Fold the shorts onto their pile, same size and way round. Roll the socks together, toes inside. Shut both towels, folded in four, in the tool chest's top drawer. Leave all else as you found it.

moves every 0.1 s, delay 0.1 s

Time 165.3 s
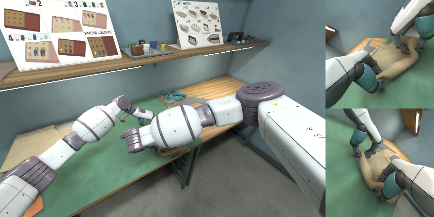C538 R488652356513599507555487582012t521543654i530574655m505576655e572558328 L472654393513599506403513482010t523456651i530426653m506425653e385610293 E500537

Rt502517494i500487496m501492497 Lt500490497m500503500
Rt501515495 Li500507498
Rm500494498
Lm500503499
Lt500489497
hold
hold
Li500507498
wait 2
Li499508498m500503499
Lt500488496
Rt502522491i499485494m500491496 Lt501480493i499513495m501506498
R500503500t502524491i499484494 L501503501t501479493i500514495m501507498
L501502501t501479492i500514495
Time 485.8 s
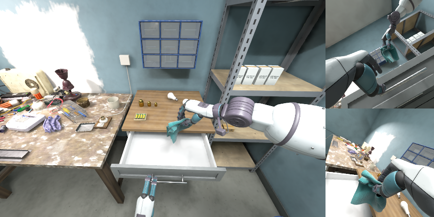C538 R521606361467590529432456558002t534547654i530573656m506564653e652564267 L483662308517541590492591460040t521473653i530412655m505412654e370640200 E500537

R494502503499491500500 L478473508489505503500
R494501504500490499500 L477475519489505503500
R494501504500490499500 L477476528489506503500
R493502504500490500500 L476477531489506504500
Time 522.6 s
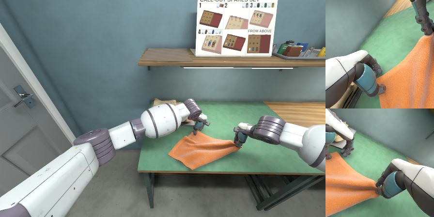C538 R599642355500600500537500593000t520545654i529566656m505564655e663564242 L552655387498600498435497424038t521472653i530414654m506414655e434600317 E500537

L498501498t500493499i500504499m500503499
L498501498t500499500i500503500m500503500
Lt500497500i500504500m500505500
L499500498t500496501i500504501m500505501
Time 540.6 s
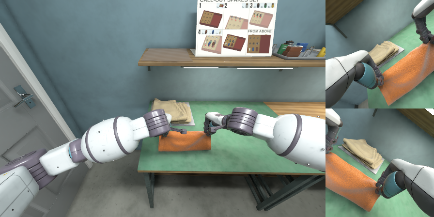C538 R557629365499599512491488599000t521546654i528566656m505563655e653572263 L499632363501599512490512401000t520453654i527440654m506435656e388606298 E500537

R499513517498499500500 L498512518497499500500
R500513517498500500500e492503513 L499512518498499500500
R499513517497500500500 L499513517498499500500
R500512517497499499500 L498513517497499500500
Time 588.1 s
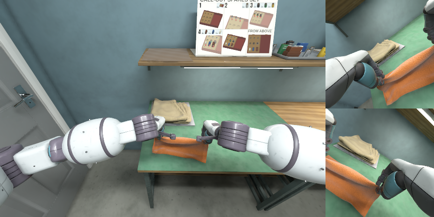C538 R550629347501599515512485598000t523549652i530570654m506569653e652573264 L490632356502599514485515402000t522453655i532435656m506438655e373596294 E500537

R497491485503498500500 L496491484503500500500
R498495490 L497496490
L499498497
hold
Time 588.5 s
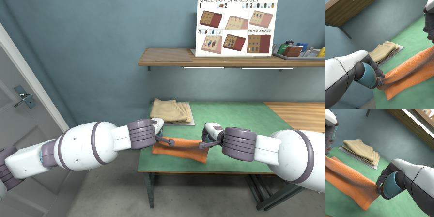C538 R549626343501598518510482598000t523549652i530570654m506569653e653572262 L489629352503598517485518403000t522453655i532435656m506438655e372596293 E500537

hold
hold
hold
R499499493501499499500 L498497493501500500500
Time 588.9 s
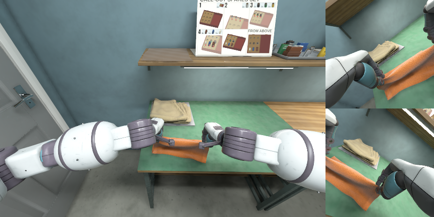C538 R549626343501599517510483598000t523549652i530570654m506569653e653572262 L489629351502599517485517403000t522453655i532435656m506438655e372596292 E500537

R498498487502499499500 L497495485502500499500
R497497484502500500500 L497493481502500499500
R497497484502500500500 L497493481502500500500
R498498485502499500500 L498494482502500500500e495499496
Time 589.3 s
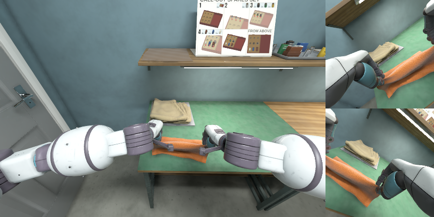C538 R549625338502598520509480598000t523549652i530570654m506569653e654573260 L488627345503598520485520403000t522453655i532435656m506438655e370596290 E500537

R498499489502499500500 L498495484502500500500e495498497
R499499494 L498496490
hold
R500500500
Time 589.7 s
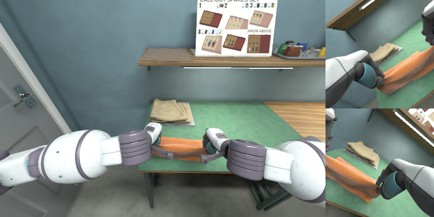C538 R548625334501597522508478597000t523549652i530570654m506569653e655573258 L487625340503597522485522404000t522453655i532435656m506438655e368596289 E500537

hold
hold
R500500500
hold
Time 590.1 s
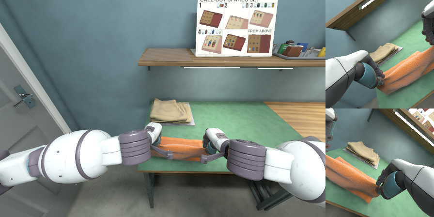C538 R548625334501598522508478597000t523549652i530570654m506569653e655573258 L487625340503598522485522404000t522453655i532435656m506438655e368596289 E500537

hold
hold
hold
hold
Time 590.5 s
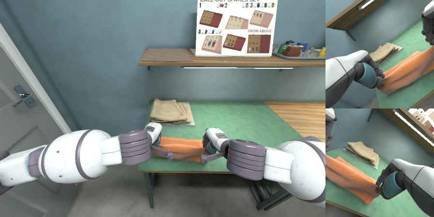C538 R548625334501598522508478597000t523549652i530570654m506569653e655573258 L487625340503598522485522404000t522453655i532435656m506438655e368596289 E500537

hold
hold
hold
hold
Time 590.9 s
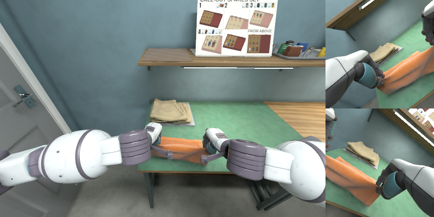C538 R548625334501598522508478597000t523549652i530570654m506569653e655573258 L487625340503598522485522404000t522453655i532435656m506438655e368596289 E500537

hold
hold
hold
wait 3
R500501507499500500500 L501502508499500500500
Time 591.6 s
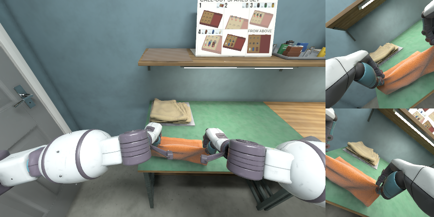C538 R548625334501598522508478597000t523549652i530570654m506569653e655573258 L487625340503598522485522404000t522453655i532435656m506438655e368596289 E500537

R500502514498500500500 L501504516498500500500
R500503518497500500500e496497510 L501504520497500500500
R500503518497500500500 L501504519497500500500
R500502517497500500500 L501504518498500501500
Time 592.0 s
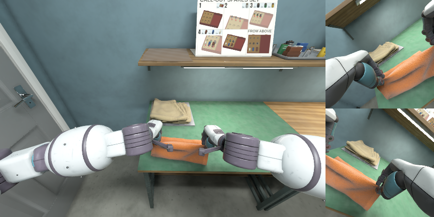C538 R548626339502598519508481598000t523549652i530570654m506569653e654573261 L488627346503598518485519403000t522453655i532435656m506438655e369596290 E500537

R501503516497500500500 L501505518498500501500
R501507517497500500500 L501508519497500500500e504497506
R501512518497500500500 L501512519496500500500
R501514519496501500500 L501514519497500500500
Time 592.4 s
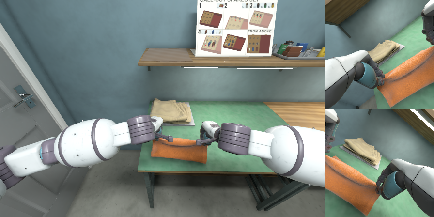C538 R548628347502599514508486599000t523549652i530570654m506569653e652573265 L488630354502599514485514402000t522453655i532435656m506438655e371595293 E500537

R501514519496501501500 L501515519497500500500
R501513519497501501500e494502509 L501515518496500500500
R501513518497500500500 L502514517497500500500
R501514515497500500500m500496499 L501515516498500501500
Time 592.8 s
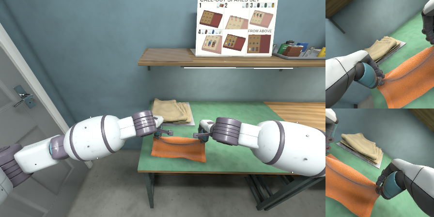C538 R548635355501600508510492599000t523549652i530570654m506569653e649575269 L489636362502600508485508401000t522453655i532435656m506438655e374596294 E500537

R501515512498501500500 L500516513498500501500
R500514512498501500500 L500514512498500500500
R500514512498501501500t501515495 L501514511498500500500e504501503
R501514512498501501500 L501515512498500500500
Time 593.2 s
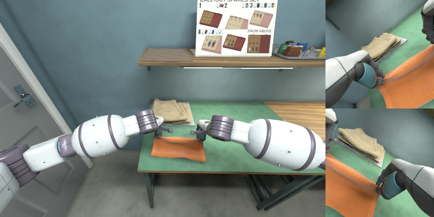C538 R549641361501600504510496599000t523549652i530570654m506568653e646578273 L489643368500600504485504401000t522453655i532436656m506438655e377597296 E500537

R501514511 L500514512498500500500
R500513508499500500500m500496498 L500514508
R500512505499500500500i499488496 L501512505499500500500
R500511503499500500500e497501503 L500511503499500500500
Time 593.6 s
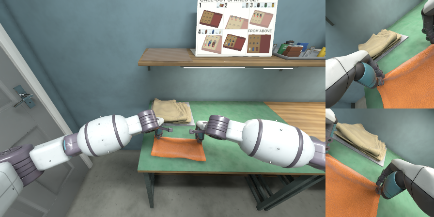C538 R549647364500600501511499599000t523549652i530570654m506568653e643580275 L489649372500600501485501401000t522453655i532436656m506438654e379598297 E500537

R500510503 L500509503
R500506502 L500507502
Rt501516494
Lm500506497
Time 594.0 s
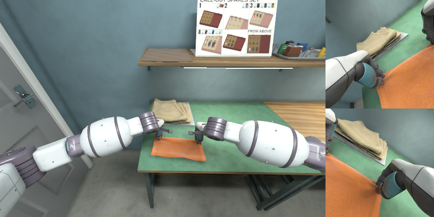C538 R549651366500600500511500599000t522549652i529570654m506568653e642581276 L489653373500600500485501401000t522453655i532436656m506439654e380600296 E500537

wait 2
R500500501t501513496i500490497m500497499 L500500501t502479493i497513495m500503498
R500500502t500503498i500498498m500503500 L500500502t501492496i498502498m500494499
R500500503t499492501i501506500m500508501 L500500503t500504498i498493499m500488500
R500500503t499489501i500508500m500509501 L501500503t500508499i499487500m500484501
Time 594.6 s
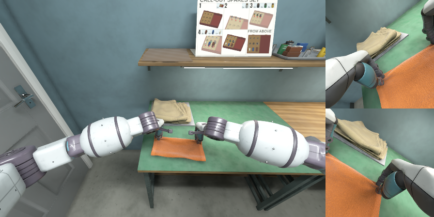C538 R549650366500600500511500599000t522548652i529570655m506569654e642581276 L489653373500600501485501401000t521453654i531436655m505439654e380600297 E500537

R501500503t499488502i500509501m500508501 L501500503t501509499i499484499m500485501
R501500502t500497500i500502500m500501500 L500500503t501505500i499491499m500496501
R500499502t500498500i500501500m500501500 L500499503t501500500i500499499
R500499502t500496500i500503500m500504500 L500499503t500501500i500500499m501500500
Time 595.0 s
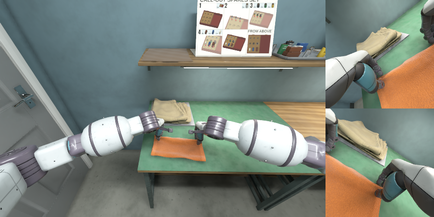C538 R549650367500600500511500599020t521538653i530578655m506578655e642581276 L489653374500600501485501401019t521461653i530422655m506422654e381600297 E500537

R501499503t500492500i500508500m500508500 L500499503t500505500i500496500m500495499
Rt500492500i500508500m500508500 Lt500509501i500492501m500491500
R500499502 L501499502t500508500i500492501m500492500
R500500502 L501499503
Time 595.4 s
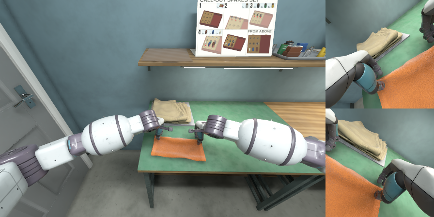C538 R549650368500600500511500599031t521532653i530584655m506584654e642581276 L489653375500600501485501401026t521465653i530419654m506419654e381600297 E500537

R500499503
L500500502t500499500i500501500m500501500
R500497502t500498500i500502500m500502500 L500497502t500503500i500498500m500497500
R501493501 L500492501
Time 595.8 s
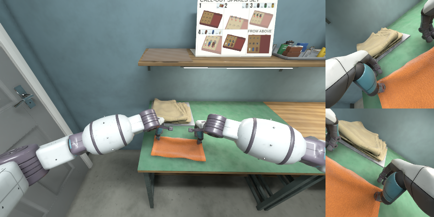C538 R549650369500600500511500599036t521530653i530586655m506586654e641581277 L490652376500600501485501401035t521469653i530414655m506415654e382600298 E500537

R501490500t500498500 L501490500e499492504
R500489500 L500490499e499492504
R499490500 L500490500
R500490500499500500500 L500490500
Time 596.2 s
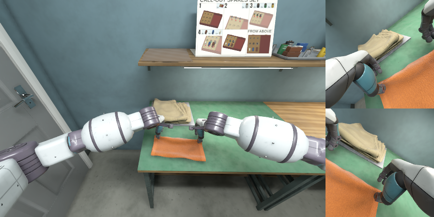C538 R549646369500600501511499599039t521528653i530588655m506588655e642580277 L490649377500600501485501401040t521472653i530412655m506412654e381597299 E500537

R503488498499496500500t500496500i500503500m500503500 L503488499499504500500t500503500i500497500m500497500
R507486495500489500500 L506486496499510500500
R510485492500484500500e517482484 L509485495500514500500
R511484491500483500500e518480482 L510485494500515500500
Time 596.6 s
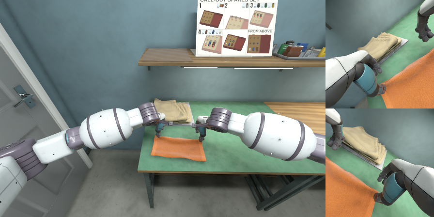C538 R551641368501600500504500600044t521526653i530590655m506590655e645577275 L491643376500600500478500402044t521474653i530410655m506409654e381595300 E500537

R510485492500483501500 L510485494500514500500
R510485493500483501500t501500500 L510485495500514500500
R510489491500484501500t501497500i500503500m500503500 L511490494500514500500t500503500i500497500m500497500
R509493491500485500500 L513493495500514499500e500491504
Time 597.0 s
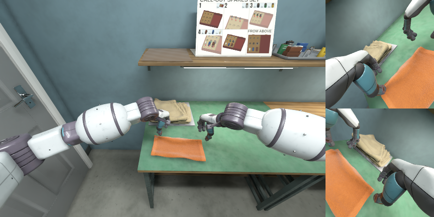C538 R555634365501600500478500598046t521525653i530591655m506591655e651569267 L495637373500600500457500410046t521475653i530409655m506409654e380590301 E500537

R509496490499486500500 L514495495500514499500
R508497490499486501500t500499500 L514496496499514500500
R509498490500486501500 L514497496499514500500
R509498490500486500500 L514496496500514500500
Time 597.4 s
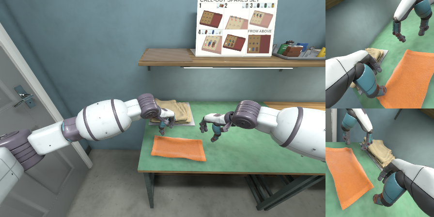C538 R559632360501600500457500590052t522522653i530594655m506594655e656565261 L501634371500600500439500421051t521478653i530406655m506406654e381587304 E500537

R509497490499486500500 L513496495500513500500
R508497490499486500500 L514496495500513499500
R506498493500490501500 L510497497500510499500
R503499497500495501500 L504498499
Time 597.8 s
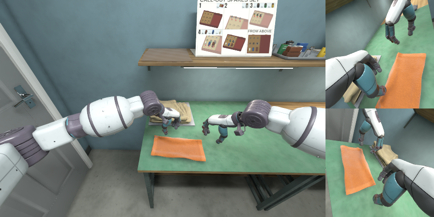C538 R562631356501600500438500579052t522522653i530594655m506594655e658562255 L507633369500600500424500435052t521478653i530406655m506406654e383586306 E500537

hold
hold
hold
hold
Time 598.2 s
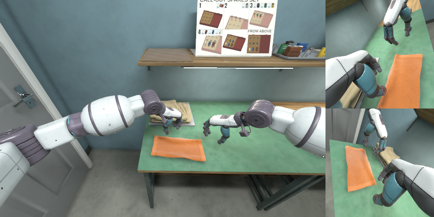C538 R563630355500600501435499576052t522522653i530594655m506594655e659562254 L509632369500600500422501438052t521478653i530406655m506406654e384586306 E500537

R500502496500495500500 L508501499500505500500
R500503491500490500500 L515502498500511500500
R500503490500488500500 L518502497500513500500e512496509
R500503490500488500500 L518501497500512500500
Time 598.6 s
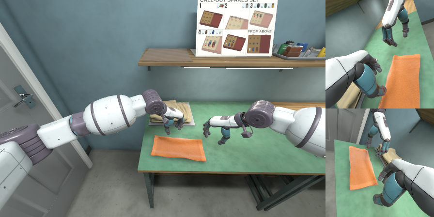C538 R563631353500600501430500571052t522522653i530594655m506594655e660562253 L512633369500600500417501444052t521478653i530406655m506406654e386586308 E500537

R499503490499488500500e501496499 L517501498500512500500
R499503490499488500500 L517501498500512500500
R498503492500488500500 L518502498500511500500
R497505492500488500500 L520504498499511501500
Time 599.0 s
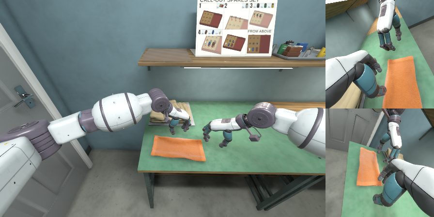C538 R563632349500600501418500557052t522522653i530594655m506594655e660561253 L519633368500600500408500461052t521478653i530406655m506406654e392584311 E500537

R496504493500488501500 L522504499499511501500
R495504493500488501500 L521503499500511501500
R495504493500488501500 L520504498500510501500
R495504493500488501500 L521504499500510500500
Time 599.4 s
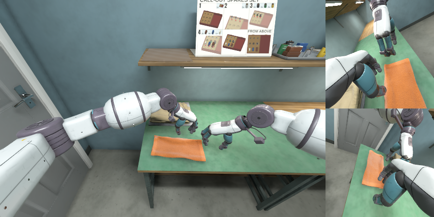C538 R561634345499600501409499541052t522522653i530594655m506594655e659562253 L528635367499600500403499477052t521478653i530406655m506406654e401585315 E500537

R493506495500488502500 L524507498500511500500e526500509
R491508498500488503500 L527509498500512501500
R489509499500489503500 L528510498500513501500
R489510498500490503500 L527511498500512501500
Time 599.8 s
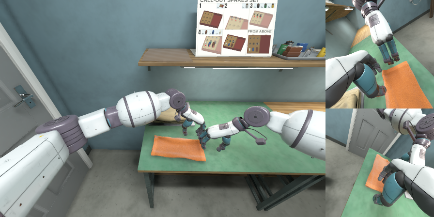C538 R557637343496600501402495521052t522522653i530594655m506594655e657566257 L540638366498600500400498496052t521478653i530406655m506406654e416586320 E500537

R489510499501493503500 L522511498500508501500
R488510501501496503500 L517512498500505500500
R488511502500497502500 L515513498500504500500
R489510502500498502500e495504509 L514512498501503500500
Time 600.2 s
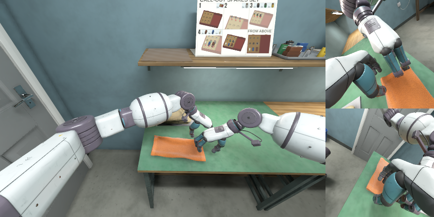C538 R552641343492600502401491512052t522522653i530594655m506594655e655569260 L548643365497600500400497507052t521478653i530406655m506406654e424588321 E500537

R493506501 L509507499
hold
L500499499
L500499499
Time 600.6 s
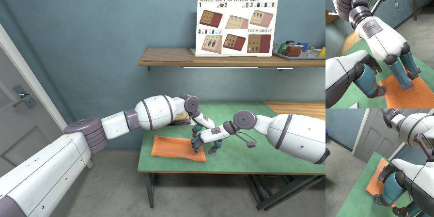C538 R549644343490599501401490510052t522522653i530594655m506594655e654570262 L552646365496600501401496510052t521478653i530406655m506406654e428589320 E500537

R500501500 L500501500
R500505500 L500505501
R500508500 L500508500
R500510500 L500510499
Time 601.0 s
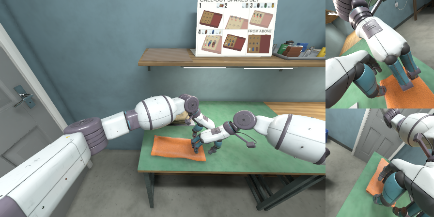C538 R549644343490599502401490510052t522522653i530594655m506594655e654570262 L552647365497600501401497510052t521478653i530406655m506406654e428590321 E500537

R500510500 L500510499e501501500
R500510499 L500510499
R500510499 L500510500
R500510499 L500511499
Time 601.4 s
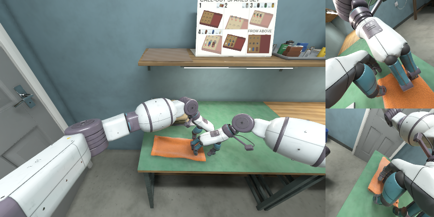C538 R549649343490599502401490510052t522522653i530594655m506594655e653572262 L552651364497600501401497510052t521478653i530406655m506406654e429591320 E500537

R499509500t500502500i500498500m500498500 L500509499500500501500t500498500i500503500m500502500
R499506500t500501500i500499500m500499500 L499506500t500499500i500501500m500501500
R498502500500500501500t500504500i500497500m500498500 Lt501495500i500504499m500501500
R497502500500500502500t500510499i500494499m500497499 L498501501500500501500t500499500i500502500m500501500
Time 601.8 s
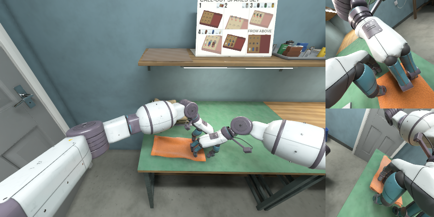C538 R549652343490599502401490510050t522522653i530593655m506593655e653573262 L552655364496600501401496510050t521477653i530408655m506407654e429592320 E500537

R497502500500500502500 L497501501t500496500i500504500m500505500
R497502500500500502500t501515498i500492499m500496499 L497501501t500496500i500504500
R496501501t501513498i500492499m500495499 L497501501500500501500i500505500m500505500
R496501501500500502500t501511498i500493499m500495499 L497501500t500497500i500504500m500505500
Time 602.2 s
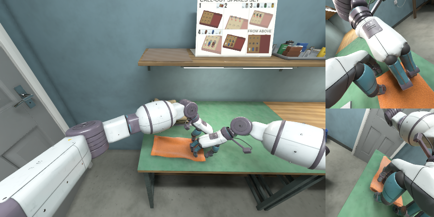C538 R548652343488599501401488510037t522531652i530587654m506590654e653574262 L551655364495600501401494510042t521473653i530412655m506411654e429592320 E500537

R497500500t500508499i500494499m500495500 L497501500t500496500i500504500m500506500
R498500500t500506499i500495499m500495500 L496501501t500494500i500505500
R497500500i500495499 L496500501t500493501i500505500m500505500
R496500501500500501500t500504499i500495499m500496499 L497500500t500498501i500505500m500505500
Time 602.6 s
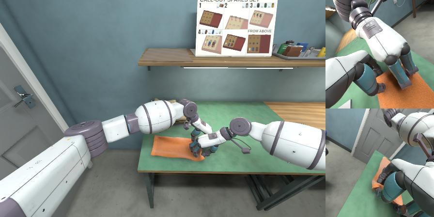C538 R547652343486599502402486510019t522543650i530580653m506583653e652575263 L549655364493600501401493510031t521468653i530417655m506417654e428592320 E500537

R497500501t500504500i500495500m500496500 L497500500t500497500i500505500m500505500
R497500500 L496501501500500499500t500495500i500506500m500505500
R497500500t500503500i500497500m500497501 L496501501500500498500i500506500m500505500
R497500501t500505499i500496499m500496500 L495501501499500498500t500496500i500506499m500505500
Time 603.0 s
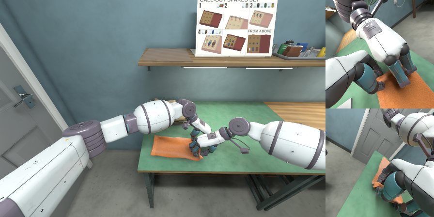C538 R545652343485599502402485510010t522546650i530574653m506578653e652575263 L548654365494600501401494510020t521462653i530422655m506423655e426592319 E500537

R497500501i500495499m500496500 L496501501499500498500t500495500i500507499m500505500
R497500500t500505499 L497502501t500495500i500508499m500505500
R498500500i500495499m500497499 L498501501t500496500m500506500
Rt500506498i500495499 Lt500495500i500505500m500506500
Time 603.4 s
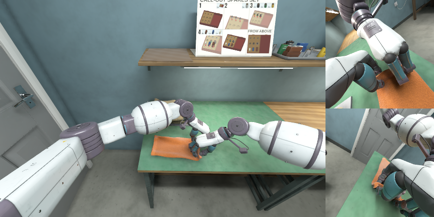C538 R544652344485599502402485510006t522547650i530573653m506575653e652575264 L547654365497600500401497510009t521458653i530429655m506428655e425593319 E500537

R499501500m500497500 L499502500t500494500i500505500m500506500
Rt500507498i500494499m500498500 L499502500i500506500m500507499
Lt500498499i500507499m500508498
Rm500498499 Lt500494498m500504498
